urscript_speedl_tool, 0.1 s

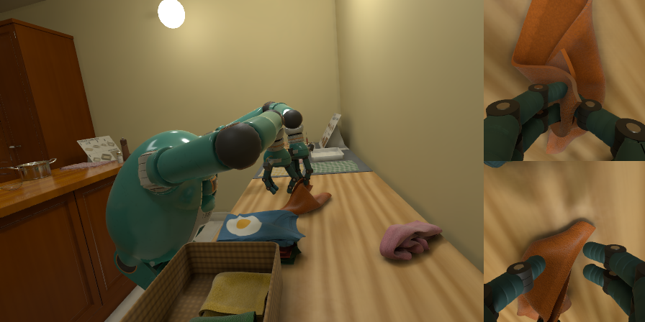R 102 269 845, 7 98 18, -87 -3 50, 34, tips 0 -26 146, 12 25 147, -12 25 147. L 198 283 949, 7 99 -12, 52 -14 -84, 0, tips 0 10 146, 12 -5 148, -12 -5 148. Base. Camera 1156, -2 18 98, 99 12 0

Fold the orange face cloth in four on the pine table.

speedl(in_tool([-0.043, -0.074, -0.008, -0.16, -0.09, -0.65]), a=5) # right
rq_move(185) # right
set_thumb([0.000, 0.000, 0.000]) # right
set_index([0.000, 0.000, 0.000]) # right
set_middle([0.000, 0.000, 0.000]) # right
speedl(in_tool([0.004, -0.025, 0.021, -0.31, -0.04, -0.01]), a=5) # left
rq_move(255) # left
set_thumb([0.000, 0.000, 0.000]) # left
set_index([0.000, 0.000, 0.000]) # left
set_middle([0.000, 0.000, 0.000]) # left
set_base([0.000, 0.000, 0.00])
